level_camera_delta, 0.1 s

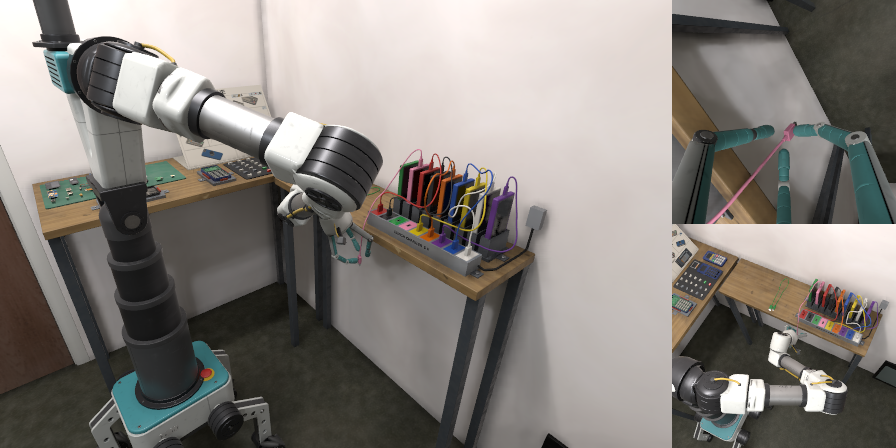R 71 586 923, 43 84 33, -87 28 42, 30, tips 0 -21 199, 18 10 200, -19 11 199. Base. Camera 1358, 0 47 88, 100 0 0

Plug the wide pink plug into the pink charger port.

R500500500500500500491t500504500i496497500m504498500 B500500500
